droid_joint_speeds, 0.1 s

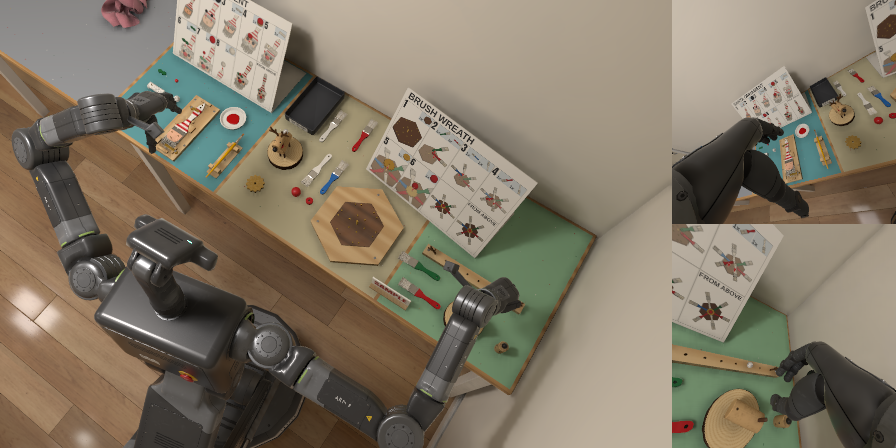R joints 102 104 -73 97 70 -76 29, 372 -664 160, 0 -7 -100, 79 -61 4, 27, tips 15 26 125, 24 68 126, 6 67 126, -9 40 65, -22 39 60. L joints 127 45 -59 107 -89 115 -120, 417 200 372, 0 0 -100, -100 0 0, 96, tips 15 12 123, 21 -106 124, 4 -106 125, -13 -107 122, -28 -104 102. Torso joints 180. Base. Camera -53 -426 1419, 35 14 -93, 37 -93 0

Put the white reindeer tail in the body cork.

[-0.08, -0.18, -0.02, -0.14, -0.11, 0.09, -0.10, 0.79, 0.000, 0.073, -0.010, 0.000, -0.026, 0.000, 0.000, -0.042, 0.000, 0.000, 0.000, 0.000, 0.008, 0.001, -0.010, 0.00, 0.00, 0.00, 0.00, 0.00, 0.00, 0.00, 0.00, 0.000, 0.000, 0.000, 0.000, 0.000, 0.000, 0.000, 0.000, 0.000, 0.000, 0.000, 0.000, 0.000, 0.000, 0.000, 0.000, 0.000, 0.000, 0.00]
